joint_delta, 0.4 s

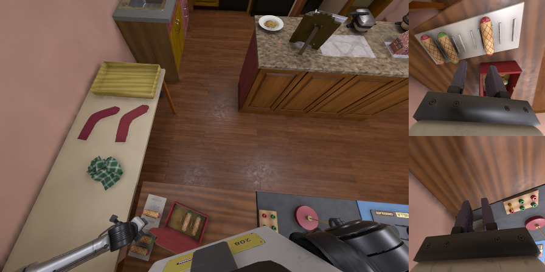R joints -19 24 -106 127 -28 -106 43, -138 -40 1106, 2 3 -100, 81 -59 0, 20. L joints 25 71 -101 126 20 -55 -61, 132 333 1019, -4 0 -100, 61 -80 -2, 37. Torso joints 763. Base. Camera 214 -15 1806, 35 -9 -93, -26 -96 0

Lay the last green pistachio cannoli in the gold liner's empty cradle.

R500500500500500500500500 L366515525396353626772500 B500500500
